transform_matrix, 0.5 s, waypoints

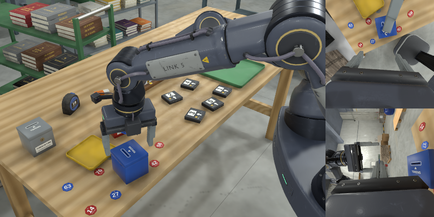R 603 13 177, -19 98 -5, 9 -3 -100, 0. L 581 90 185, 7 -10 -99, -91 -42 -2, 95. Camera 454 663 700, 6 -82 -57, -100 -8 0
right matrix: 0.977 0.091 -0.192 0.603 0.196 -0.035 0.980 0.013 0.083 -0.995 -0.052 0.177; gripper: 0.000
left matrix: 0.414 -0.908 0.068 0.581 -0.902 -0.419 -0.103 0.090 0.123 -0.019 -0.992 0.185; gripper: 0.095

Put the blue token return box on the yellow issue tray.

right matrix: 0.866 0.402 -0.297 0.596 0.370 -0.117 0.922 0.000 0.335 -0.908 -0.250 0.183
left matrix: 0.418 -0.864 0.280 0.571 -0.771 -0.501 -0.393 0.078 0.480 -0.051 -0.876 0.160; gripper: 0.110
